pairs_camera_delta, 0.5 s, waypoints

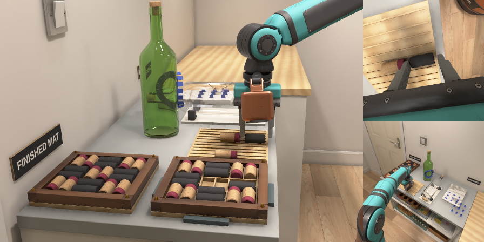R 188 27 1058, 3 95 32, 98 3 -19, 57. Camera 405, -3 -95 -32

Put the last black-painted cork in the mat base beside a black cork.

position x=+0 y=+0 z=+0 rotation rx=-0.1 ry=-0.1 rz=+0.2 grip=-45
